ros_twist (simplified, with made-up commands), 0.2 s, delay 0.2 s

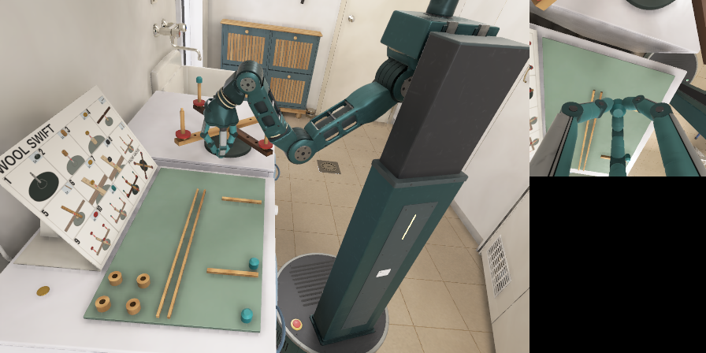R 121 501 137, 0 0 -100, -52 -85 0, 17, tips 0 -16 151, 14 8 152, -15 9 151. Base. Camera -648 641 621, 76 -29 -58, -27 -96 12

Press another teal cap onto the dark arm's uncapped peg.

twist: {linear: {x: 0.065, y: -0.017, z: 0.025}, angular: {x: 0.00, y: 0.01, z: -0.12}}
gripper: {position: 0.029}
thumb: {thumb_x: 0.000, thumb_y: 0.000, thumb_z: 0.000}
index: {index_x: 0.000, index_y: 0.000, index_z: 0.000}
middle: {middle_x: 0.000, middle_y: 0.000, middle_z: 0.000}
cmd_vel: {linear: {x: 0.000, y: 0.000}, angular: {z: 0.00}}
